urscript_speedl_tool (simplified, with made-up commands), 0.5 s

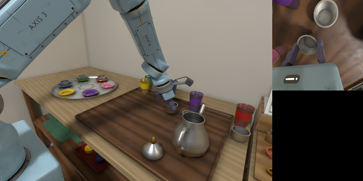R 152 289 515, 43 90 2, 6 0 -100, 52. Base. Camera 346, 0 39 92, 100 0 0

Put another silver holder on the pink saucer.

speedl(in_tool([-0.074, -0.127, -0.104, 0.05, 0.00, -0.10]), a=5)
rq_move(106)
set_base([0.000, 0.000, 0.000])
